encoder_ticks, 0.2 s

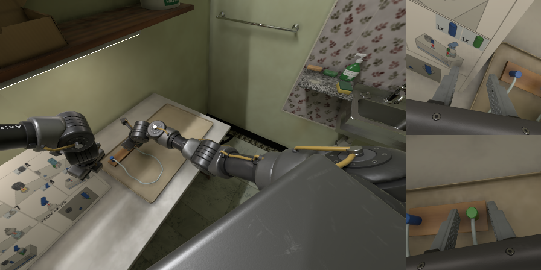R joints 44 -6 -30 51 -25 -46 24, 722 35 43, 55 38 -74, 56 -83 0, 42. L joints 98 8 -128 92 -67 -14 -146, 593 187 115, 33 28 -90, 64 -77 0, 43. Torso joints 792. Base. Head -31 50. Camera 116 -39 684, 55 -33 -77, -51 -86 0
2543,1977,1702,2631,1765,1527,2321,42,3167,2136,589,3090,1286,1885,387,43,792,0,0,2048,1696,2618

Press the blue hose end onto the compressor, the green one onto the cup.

2544,1977,1702,2629,1765,1528,2320,8,3166,2136,589,3090,1286,1885,387,43,792,0,0,2048,1696,2618
